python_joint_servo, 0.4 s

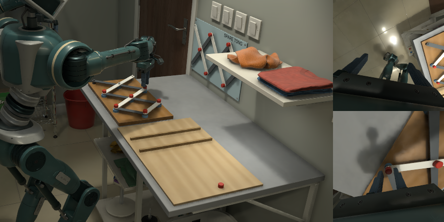R joints 92 8 -105 48 101 -81 109, 602 -79 67, 0 0 -100, -94 -34 0, 29. L joints 124 81 -97 120 -72 110 -113, 331 358 253, 0 0 -100, 42 -91 0, 110. Torso joints 321. Base. Camera -916 -1443 862, 71 57 -42, 65 -76 7
right.servo_j([1.605, 0.133, -1.833, 0.838, 1.771, -1.406, 1.905])
right.gripper.move(0.029)
left.servo_j([2.162, 1.406, -1.692, 2.089, -1.249, 1.918, -1.971])
left.gripper.move(0.110)
torso.move(0.321)
base.move(0.000, 0.000, 0.000)

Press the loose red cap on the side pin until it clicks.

right.servo_j([1.609, 0.132, -1.830, 0.837, 1.772, -1.413, 1.905])
right.gripper.move(0.000)
